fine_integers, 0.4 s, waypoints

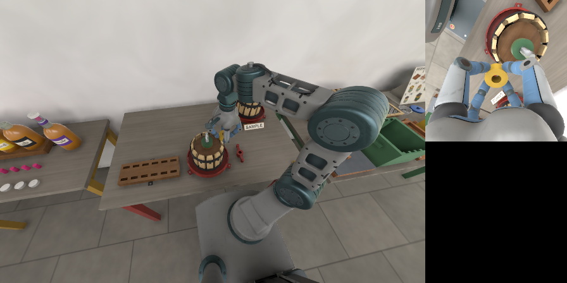R 389 15 265, 0 0 -100, 99 -17 0, 40, tips 0 -29 156, 30 0 157, 0 30 157, -30 0 157. Base. Head -12 54. Camera 11 148 758, 58 -12 -81, -21 -98 0
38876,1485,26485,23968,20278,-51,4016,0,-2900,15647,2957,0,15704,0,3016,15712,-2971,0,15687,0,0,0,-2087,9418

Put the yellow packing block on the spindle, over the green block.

42374,8522,28498,23970,20302,-35,2522,0,-1097,14816,45,0,14257,0,110,14172,-163,0,14247,4,1,-2,-2083,9418
